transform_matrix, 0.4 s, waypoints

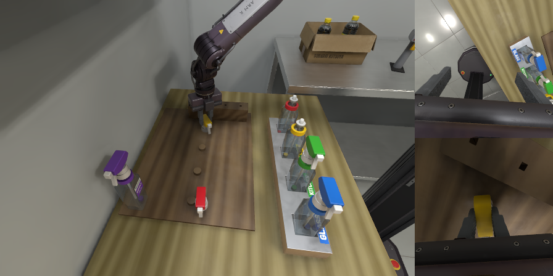R 285 -703 54, 0 0 -100, -90 43 0, 24. L 441 -50 385, 0 0 -100, 0 -100 0, 110. Base. Camera 723 -284 562, -52 -49 -70, -67 74 -2
right matrix: -0.431 -0.902 0.001 0.285 -0.902 0.431 0.000 -0.703 0.000 -0.001 -1.000 0.054; gripper: 0.024
left matrix: 1.000 0.000 -0.002 0.441 0.000 -1.000 0.002 -0.050 -0.002 -0.002 -1.000 0.385; gripper: 0.110
base: 0.000 0.000 0.000

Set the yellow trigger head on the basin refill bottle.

right matrix: -0.430 -0.903 0.002 0.285 -0.903 0.430 0.000 -0.701 -0.001 -0.001 -1.000 0.068; gripper: 0.000
left matrix: 1.000 0.000 -0.001 0.441 0.000 -1.000 0.003 -0.051 -0.001 -0.003 -1.000 0.385
